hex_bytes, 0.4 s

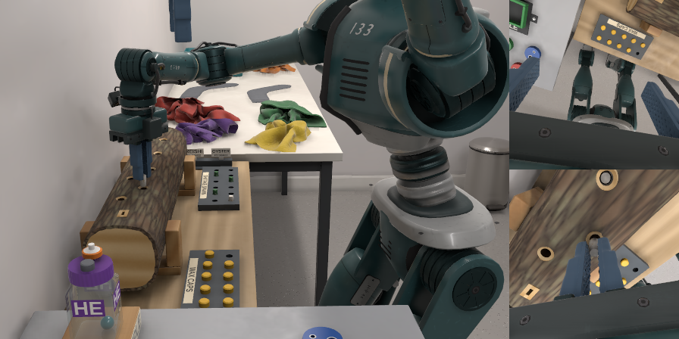R -221 392 1079, -1 100 0, 57 1 83, 10. L -102 87 818, 0 100 0, -18 0 98, 110. Base. Camera 571, 0 34 94, 100 0 0

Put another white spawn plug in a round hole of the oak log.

8048028CB800800800C48800800800800800800000800800800
